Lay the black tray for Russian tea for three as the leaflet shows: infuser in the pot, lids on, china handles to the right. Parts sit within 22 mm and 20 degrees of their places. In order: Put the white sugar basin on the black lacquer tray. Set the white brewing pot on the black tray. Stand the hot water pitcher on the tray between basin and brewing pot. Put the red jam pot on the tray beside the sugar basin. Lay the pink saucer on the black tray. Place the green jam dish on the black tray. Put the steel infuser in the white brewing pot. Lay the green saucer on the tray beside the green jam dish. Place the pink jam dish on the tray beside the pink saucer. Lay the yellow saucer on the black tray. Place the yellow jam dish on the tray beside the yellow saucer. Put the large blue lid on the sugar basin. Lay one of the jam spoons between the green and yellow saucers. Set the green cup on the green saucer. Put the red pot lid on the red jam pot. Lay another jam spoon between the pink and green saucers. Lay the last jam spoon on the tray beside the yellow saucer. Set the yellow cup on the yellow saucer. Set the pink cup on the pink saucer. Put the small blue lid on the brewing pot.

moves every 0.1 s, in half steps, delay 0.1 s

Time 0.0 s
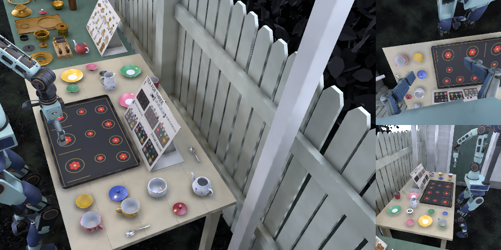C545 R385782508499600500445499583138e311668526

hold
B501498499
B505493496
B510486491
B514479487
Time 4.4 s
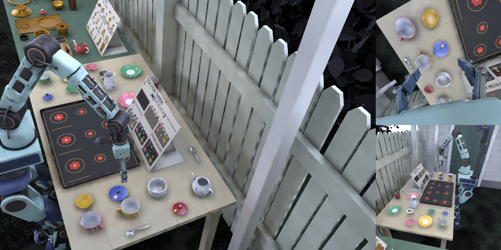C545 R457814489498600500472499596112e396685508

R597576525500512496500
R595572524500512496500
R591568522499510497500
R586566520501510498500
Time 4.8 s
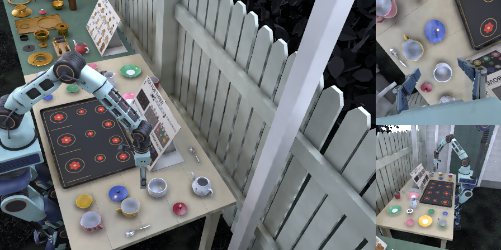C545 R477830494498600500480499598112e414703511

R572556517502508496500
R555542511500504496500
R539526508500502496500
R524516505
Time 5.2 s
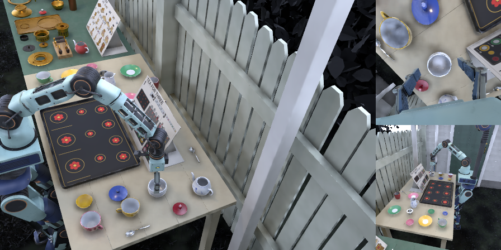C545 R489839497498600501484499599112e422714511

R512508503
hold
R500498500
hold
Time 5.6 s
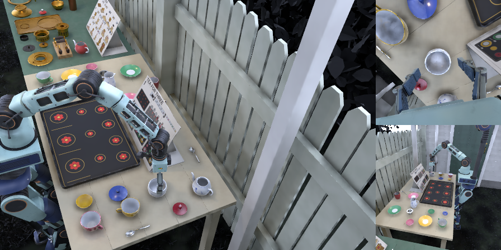C545 R491841497499600501484499599112e423717511

hold
hold
R501508498
R501520498499502502488
R501538498
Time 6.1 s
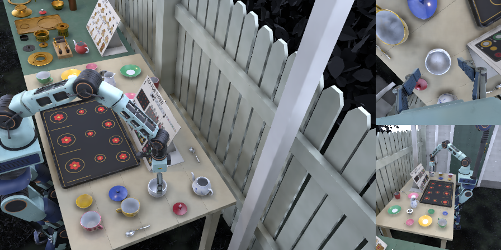C545 R491841497499600501484499599112e423717511

R500548500
R498546499
R498538499
R501526498
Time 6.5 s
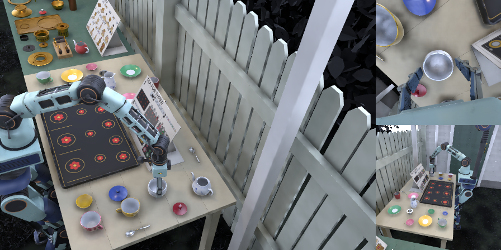C545 R491850497498600501485499599100e426724511

R501516498
R500506500
hold
hold
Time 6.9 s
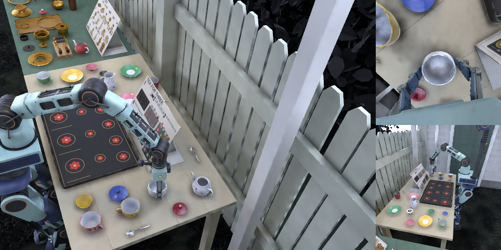C545 R491854497499600501485499599100e427726511

R500500500500500500485
hold
R500502500
hold
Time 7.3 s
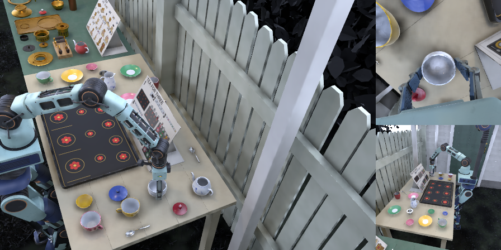C545 R491854497499600501485499599088e427726511

R500502500500500500494
hold
hold
R500492500
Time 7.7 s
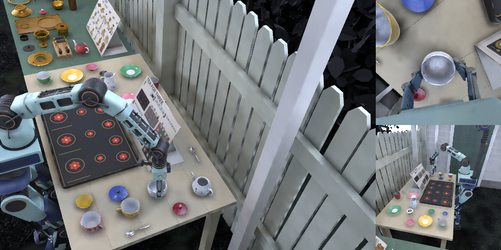C545 R491854497499600501485499599088e427726511

R496480503
R489468514
R476464531498498499500
R460464554500494500500
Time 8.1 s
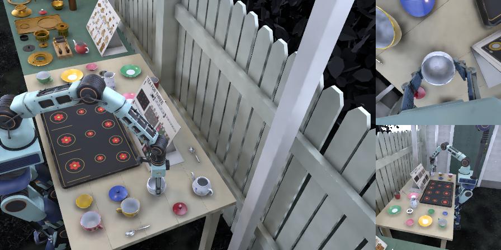C545 R489850499499600501485499599088e426723511

R445470576500492500500
R431474591499490502500
R423478603499486502500
R421484604499484502500
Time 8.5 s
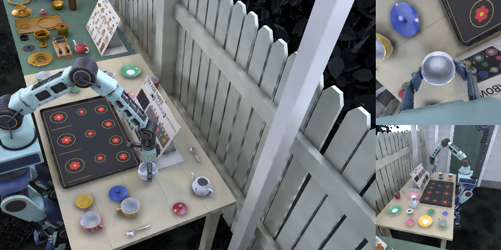C545 R476844516500600500478500598088e419710520

R420492606501484503500
R419496607501484503500
R421498604501484503500
R419502607502484501500
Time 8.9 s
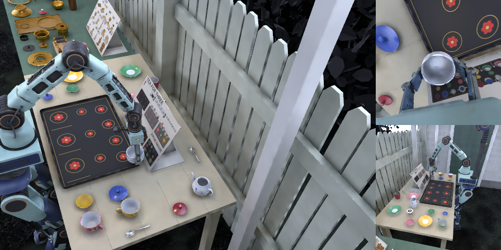C545 R459842539499600500467500594088e410701532

R420506606500486500500e460488565
R422510602499486502500e459496567
R426512597501488503500e462500559
R437510583502490501500e468502547
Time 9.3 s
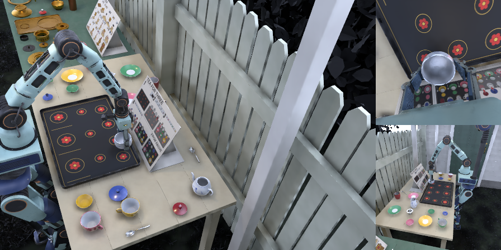C545 R442844561499600499457500590088e400698546

R451508565502494501500e475502537
R466506543502496501500e484502523
R479504525e491502514
R489502513e497500505
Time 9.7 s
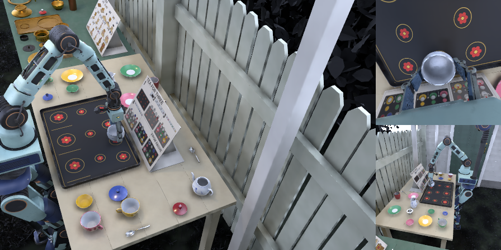C545 R432846573499600500453500588088e394699555

hold
hold
hold
R502506496
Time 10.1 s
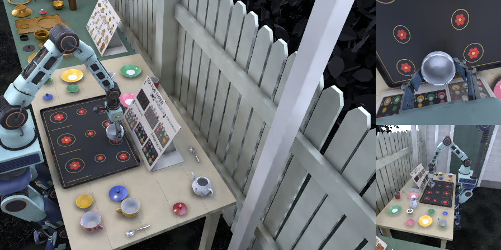C545 R432846574499600500453499588088e394699555

R503516493498500499500
R503526495
R501528498
R500520500
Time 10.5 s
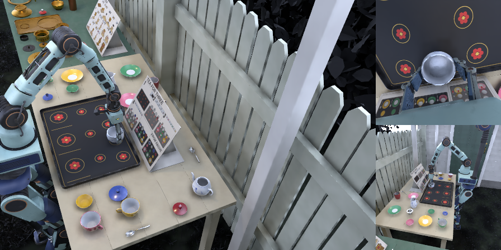C545 R432851573499600499453500588088e397702557

R503514499500500500514
hold
hold
R498500499
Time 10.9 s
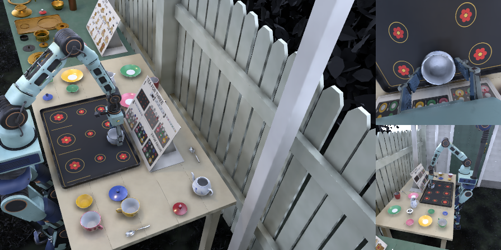C545 R432853573499600499453500588102e398704557

hold
hold
hold
R500488500
R500474500
